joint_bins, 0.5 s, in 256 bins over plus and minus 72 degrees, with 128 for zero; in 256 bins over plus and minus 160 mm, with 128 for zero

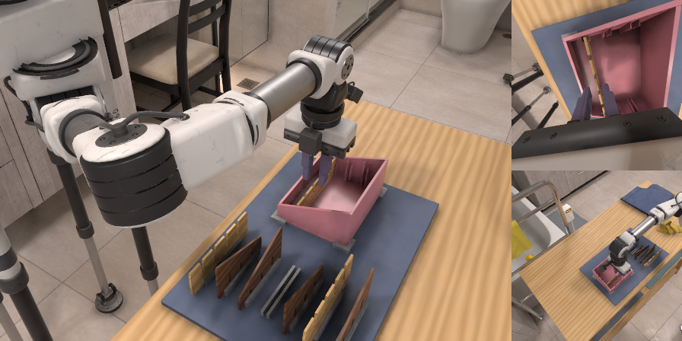R joints 27 108 -85 120 -72 86 -2, 577 237 76, 0 0 -100, 100 8 0, 20. Torso joints 573. Camera 886 -354 640, -46 61 -64, 80 60 0

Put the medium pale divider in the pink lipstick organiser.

165 127 147 147 138 136 115 46 128
